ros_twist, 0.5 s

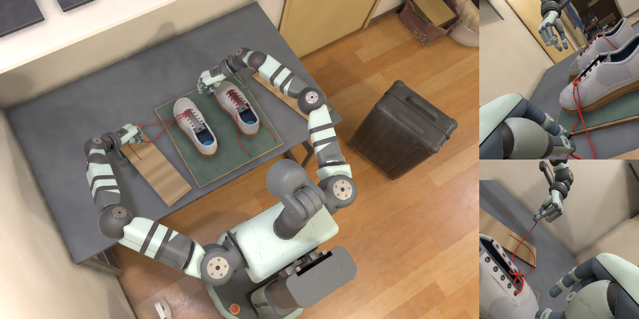R 642 -69 927, 4 31 -95, 24 92 31, 9, tips 13 24 105, 13 54 105, 5 37 63, -8 34 56. L 598 218 891, -10 -32 -94, -50 83 -24, 0, tips 11 -37 105, 14 -44 106, 5 -37 57, -9 -35 51. Base. Camera -30 280 2260, 27 -23 -94, -51 -86 6

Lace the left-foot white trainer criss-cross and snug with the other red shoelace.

right_twist: {linear: {x: 0.000, y: 0.000, z: 0.000}, angular: {x: 0.00, y: 0.00, z: 0.00}}
right_gripper: {position: 0.010}
right_thumb: {thumb_x: 0.000, thumb_y: 0.000, thumb_z: 0.000}
right_index: {index_x: 0.000, index_y: 0.000, index_z: 0.000}
right_middle: {middle_x: 0.000, middle_y: 0.000, middle_z: 0.000}
right_ring: {ring_x: 0.000, ring_y: 0.000, ring_z: 0.000}
left_twist: {linear: {x: -0.101, y: 0.007, z: -0.122}, angular: {x: 0.37, y: -0.19, z: -0.44}}
left_gripper: {position: 0.000}
left_thumb: {thumb_x: 0.000, thumb_y: 0.000, thumb_z: 0.000}
left_index: {index_x: 0.000, index_y: 0.000, index_z: 0.000}
left_middle: {middle_x: 0.000, middle_y: 0.000, middle_z: 0.000}
left_ring: {ring_x: 0.000, ring_y: 0.000, ring_z: 0.000}
cmd_vel: {linear: {x: 0.000, y: 0.000}, angular: {z: 0.000}}
